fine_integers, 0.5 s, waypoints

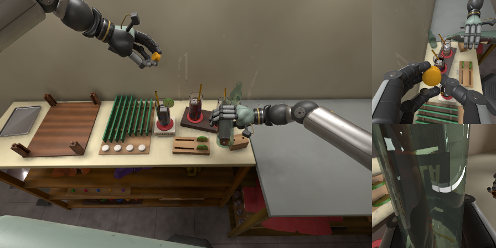R 570 -31 192, -3 96 -26, 8 26 96, 0, tips 0 -7 141, 23 -1 142, 0 5 145, -23 -1 141. L 654 196 381, 32 -67 -67, -95 -20 -25, 25, tips 0 18 144, 23 -15 146, 0 -25 146, -23 6 140. Base. Head 8 52. Camera 131 11 722, 61 9 -79, 14 -99 0
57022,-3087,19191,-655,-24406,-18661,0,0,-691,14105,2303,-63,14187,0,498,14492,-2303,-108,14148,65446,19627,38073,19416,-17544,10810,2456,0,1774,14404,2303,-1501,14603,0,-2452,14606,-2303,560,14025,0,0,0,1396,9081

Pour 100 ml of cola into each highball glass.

57005,-3129,19529,-801,-24351,-18513,0,0,1631,12671,2303,-864,13861,0,-899,13812,-2303,-843,13849,65416,19651,38115,19380,-17597,10832,987,0,-412,13394,2303,73,13912,0,-516,13979,-2303,574,14027,-27,-25,-5,1425,9068
